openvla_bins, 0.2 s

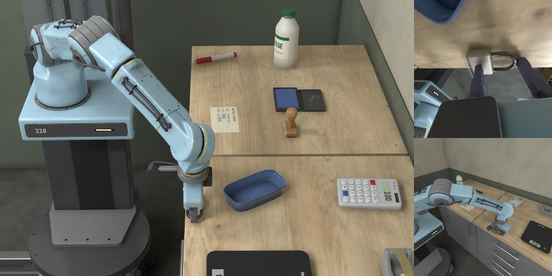R -31 140 1542, 0 67 74, 2 74 -67, 54. Camera 1051, -1 -81 -59

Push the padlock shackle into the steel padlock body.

128 128 128 128 128 128 156
